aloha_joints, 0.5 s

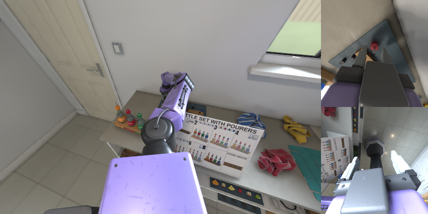R joints 143 19 59 83 103 110 -166, 483 -73 432, 0 0 -100, 0 -100 0, 94. L joints 100 59 -58 52 78 -74 33, 167 811 61, 0 0 -100, 92 38 0, 43. Torso joints 824. Base. Head 85 46. Camera 57 80 701, 6 70 -72, 100 -9 0
[1.751, 1.024, -1.009, 0.899, 1.361, -1.295, 0.571, 0.46, 2.489, 0.332, 1.038, 1.441, 1.804, 1.929, -2.894, 1.00, 0.824, 0.000, 0.000, 0.000, 1.483, 0.798]

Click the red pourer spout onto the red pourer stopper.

[1.557, 1.068, -0.831, 0.803, 1.366, -1.251, 0.582, 0.46, 2.489, 0.333, 1.034, 1.447, 1.809, 1.918, -2.887, 1.00, 0.827, 0.000, 0.000, 0.000, 1.481, 0.798]
